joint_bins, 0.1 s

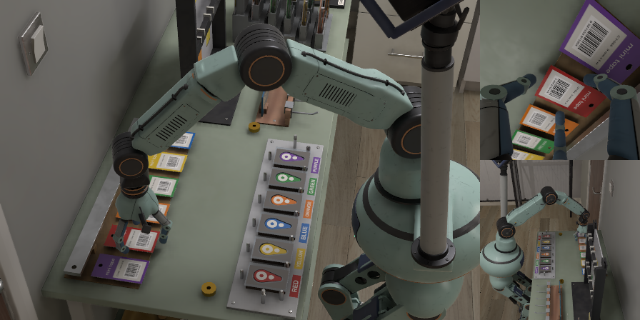R joints -19 45 80 -4 46 21, 534 198 829, 0 0 -100, 100 1 0, 84, tips 0 -50 147, 43 25 147, -43 25 147. Torso joints 255. Base. Camera 87 1254 2121, 15 -71 -68, -98 -20 0

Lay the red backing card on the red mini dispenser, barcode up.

128 130 127 128 127 128 151 128 128 128 128 128 128 128 128 128 128 128 128 128
